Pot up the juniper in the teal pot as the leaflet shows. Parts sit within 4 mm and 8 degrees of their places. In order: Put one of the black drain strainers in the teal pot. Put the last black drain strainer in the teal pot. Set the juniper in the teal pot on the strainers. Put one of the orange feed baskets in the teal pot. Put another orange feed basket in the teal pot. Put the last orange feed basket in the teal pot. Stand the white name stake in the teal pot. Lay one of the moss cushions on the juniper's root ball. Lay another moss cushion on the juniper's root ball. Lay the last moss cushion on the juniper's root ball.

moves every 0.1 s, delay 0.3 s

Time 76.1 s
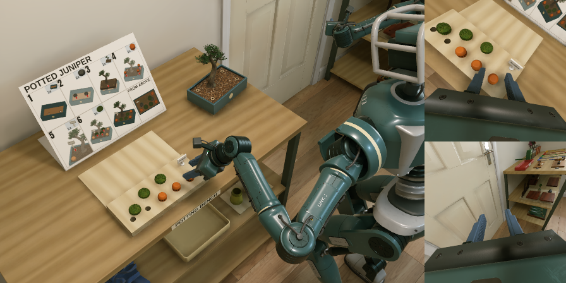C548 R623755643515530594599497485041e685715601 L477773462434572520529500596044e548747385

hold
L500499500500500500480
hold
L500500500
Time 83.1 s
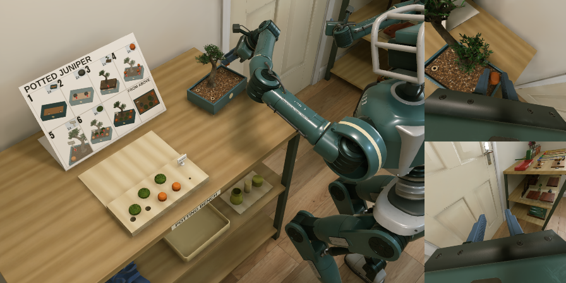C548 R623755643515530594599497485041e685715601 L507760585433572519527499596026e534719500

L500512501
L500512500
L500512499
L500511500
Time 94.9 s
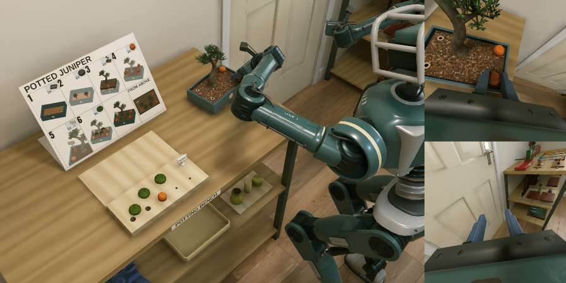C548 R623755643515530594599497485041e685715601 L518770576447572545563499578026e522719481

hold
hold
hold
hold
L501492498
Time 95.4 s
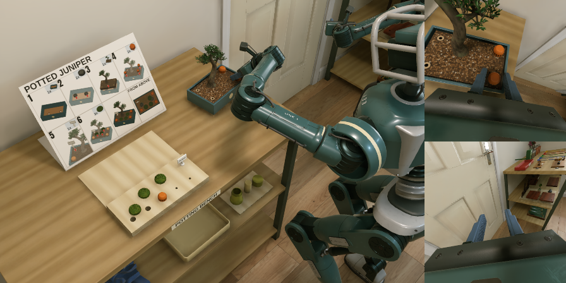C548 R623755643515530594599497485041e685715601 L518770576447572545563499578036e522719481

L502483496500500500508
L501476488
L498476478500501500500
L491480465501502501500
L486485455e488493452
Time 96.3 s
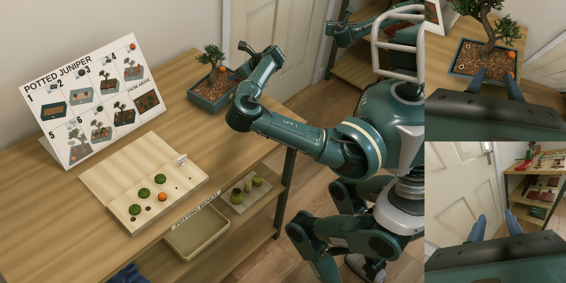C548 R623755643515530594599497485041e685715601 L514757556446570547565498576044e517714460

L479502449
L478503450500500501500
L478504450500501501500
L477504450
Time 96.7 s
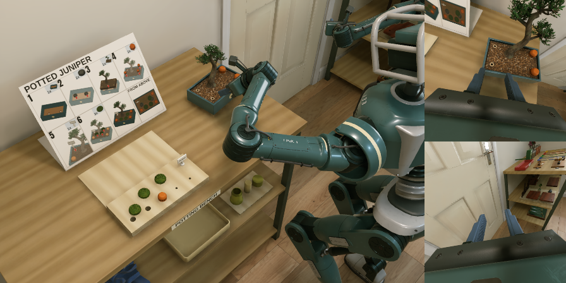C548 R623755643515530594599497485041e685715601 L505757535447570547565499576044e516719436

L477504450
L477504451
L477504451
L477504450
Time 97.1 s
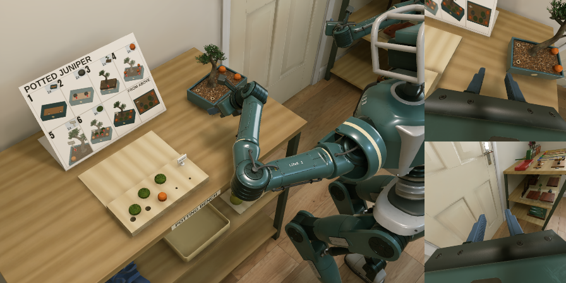C548 R623755643515530594599497485041e685715601 L495758513446569548566499575044e522729412

L476504450
L476504450e530524471
L476503450
L476503451499501499500
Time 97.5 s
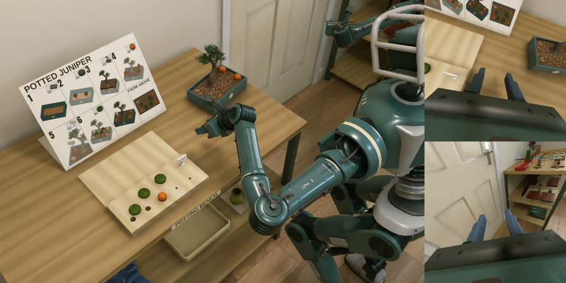C548 R623755643515530594599497485041e685715601 L486760492446569548566499575044e534738395

L476503451
L475504451499500500500e520514488
L475505451499499500500e517514491
L474506451e512509494
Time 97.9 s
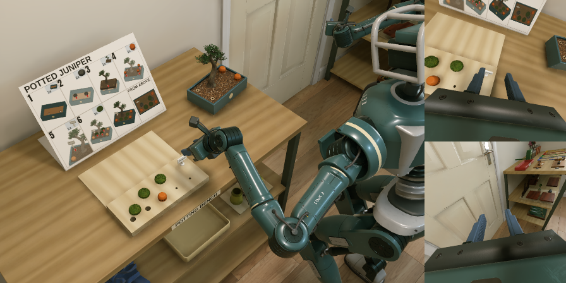C548 R623755643515530594599497485041e685715601 L476761472447570548567499574044e545746387

L475510454498499499500e508506496
L477512459
L481511468
L487510478499500500500
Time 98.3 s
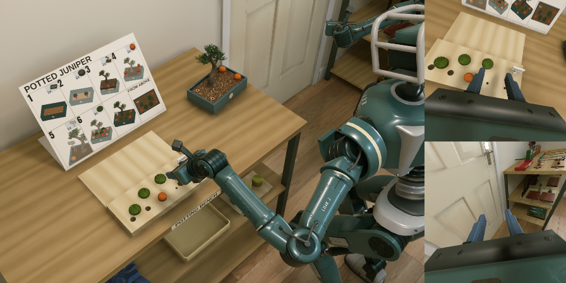C548 R623756643515530594599497485041e685715601 L465764451448571547566499575044e551751384

L494506490
L498502497
hold
hold
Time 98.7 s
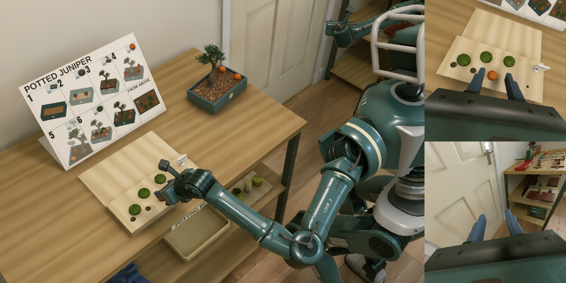C548 R623755643515530594599497485041e685715601 L460768441448572546566500575044e552751383

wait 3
L496505505500499499500
L492510508
L493514508
L496516505
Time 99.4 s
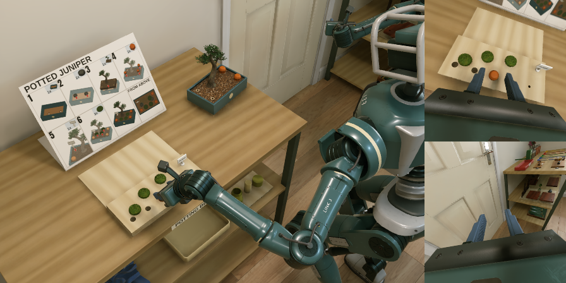C548 R623755643515530594599497485041e685715601 L460768441448572546566500575044e551751383

L498516502e500503501
L499513500
L500508499
hold
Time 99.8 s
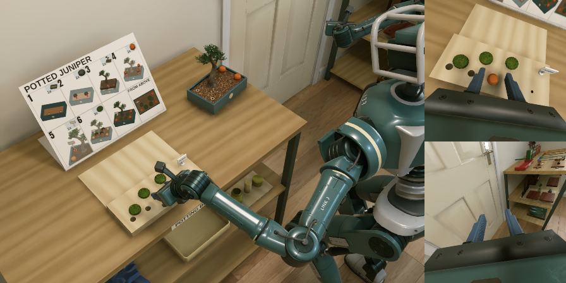C548 R623755643515530594599497485041e685715601 L457774444448572546565499576044e550750384

hold
L500500500499500500479
hold
hold
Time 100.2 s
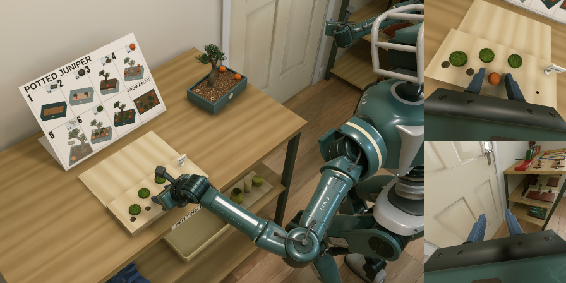C548 R623755643515530594599497485041e685715601 L457777444448572546565499576044e550751384

hold
hold
hold
L500490500
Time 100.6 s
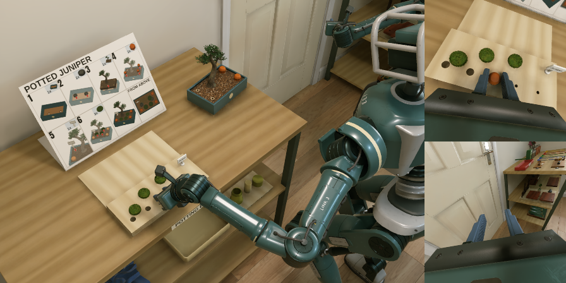C548 R623755643515530594599497485041e685715601 L457777444448572545565500576026e550751384

L501480502
L503472508
L506470517
L512471529501499500500e489494506
L517475539e488494507
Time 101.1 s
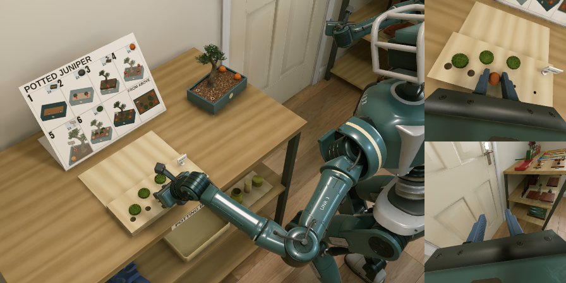C548 R623755643515530594599497485041e685715601 L457771445448572545565500576026e549749385

L521481545e486493509
L523486548
L524491549
L524493549500499500500
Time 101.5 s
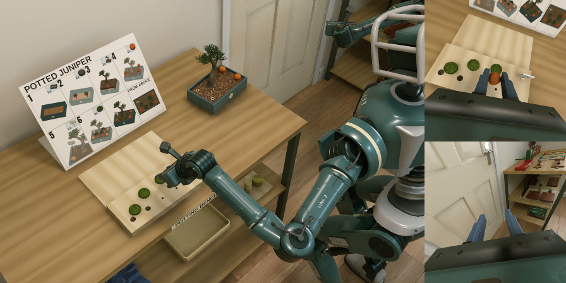C548 R623755643515530594599497485041e685715601 L463760458447572545565500576026e544746387

L524495549
L524497550501500500500
L524498549
L525498549
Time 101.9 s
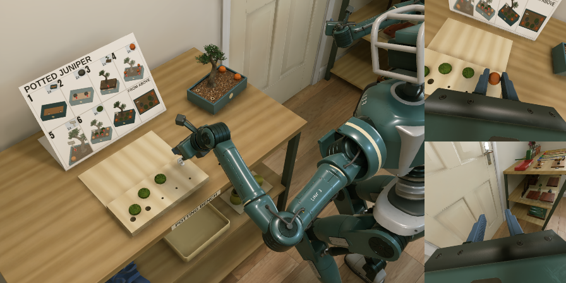C548 R623755643515530594599497485041e685715601 L473756478447572544564500577026e536740393

L524498549
L523498550e477477538
L522499550e479475541
L522499549e482475543
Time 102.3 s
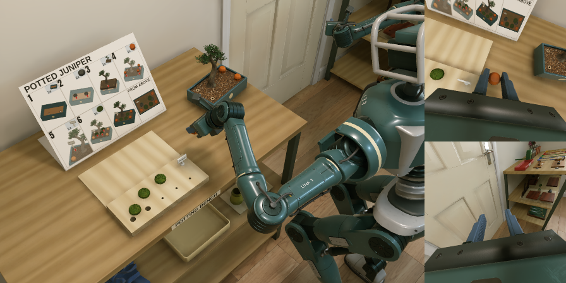C548 R623755643515530594599497485041e685715601 L483755499447572545564499577026e526733405

L521502550501499500500e484479547
L519504550
L516508549
L513510545
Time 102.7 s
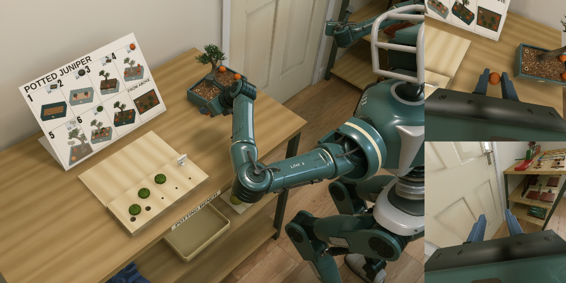C548 R623755643515530594599497485041e685715601 L492755520447572545564499577026e518722424

L510510535
L506507523
L503503512
hold
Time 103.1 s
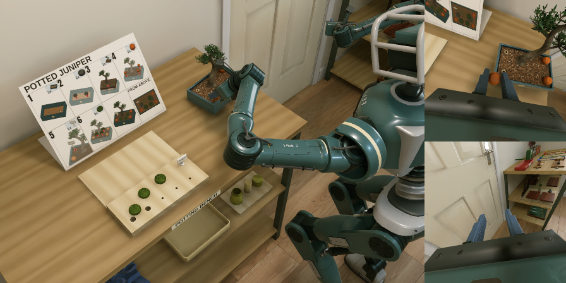C548 R623755643515530594599497485041e685715601 L498759540447572544563499578026e515719443

hold
hold
hold
hold
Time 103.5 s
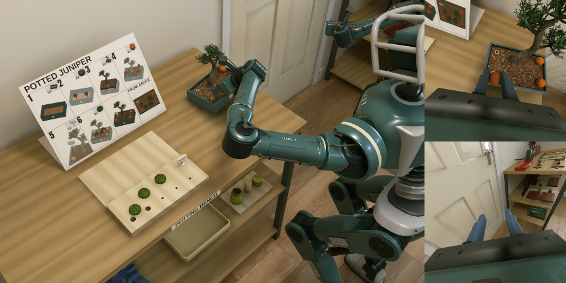C548 R623755643515530594599497485041e685715601 L500760544447572545563498577026e515719446

hold
L495502504
L490504507
L489506509500501500500
L491507508
L494509505
L497511502
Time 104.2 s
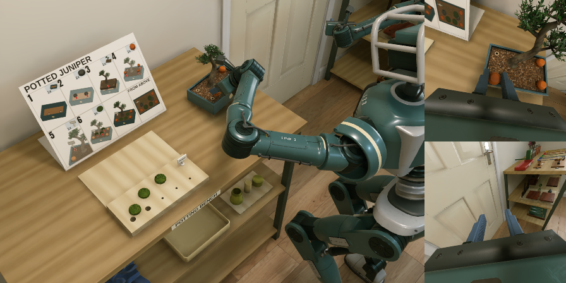C548 R623755643515530594599497485041e685715601 L497761546447572545563498578026e514720448

L499511500
L500512499e500500502
L500511499e500500501
L501509500
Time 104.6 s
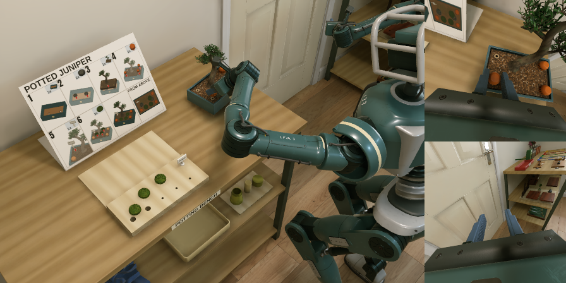C548 R623755643515530594599497485041e685715601 L495765548447572545564498577026e514722449

L501507500
L500503500
hold
hold
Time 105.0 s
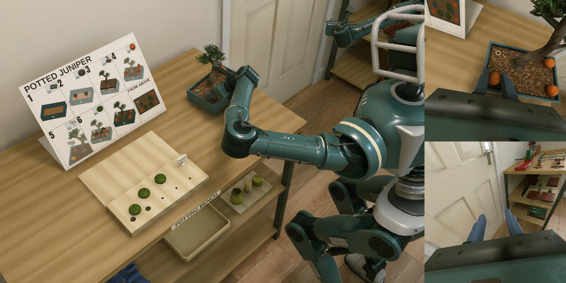C548 R623756643515530594599497485041e685715601 L495769548447572545564498577026e514722449

hold
L500500500500500500510
L500500500500500500505
hold
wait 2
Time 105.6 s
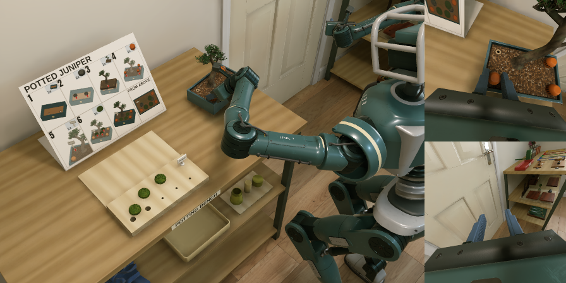C548 R623755643515530594599497485041e685715601 L495770548447572545564498577032e514722449

hold
L501491499
L502482496500500501522
L502476488500502501500
L500476477501504501500
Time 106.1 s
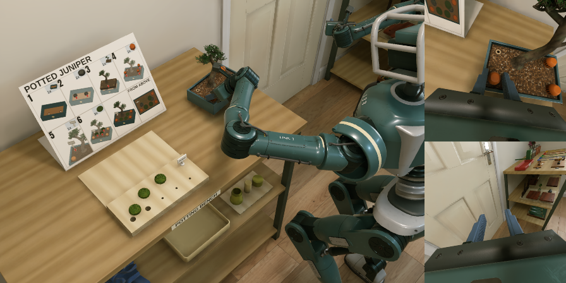C548 R623755643515530594599497485041e685715601 L495770548447572545564498577031e514722449

L495480463502506502500
L492486453503507503500
L490492448503506503500
L488496447502505503500
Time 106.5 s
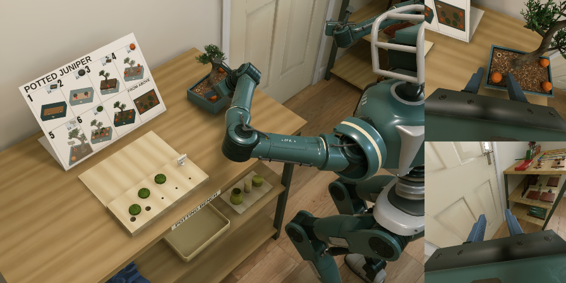C548 R623755643515530594599497485041e685715601 L495760541448570548567499574053e515721437

L487499448502505503500
L485501448502505502500
L484502448503504502500
L483504448503503503500
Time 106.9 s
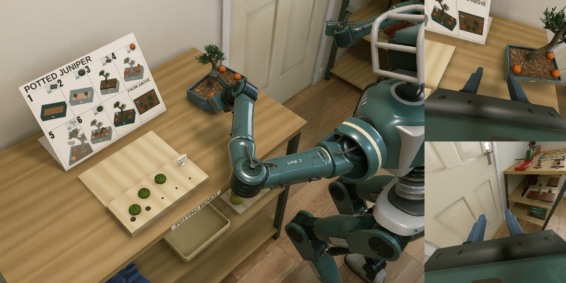C548 R623755643515530594599497485041e685715601 L490757516449565556574500568053e523730411

L481506448503503503500e537526463
L480506449503503503500e536524469
L479509453503503503500e534522474
L480513457503503503500e529519482
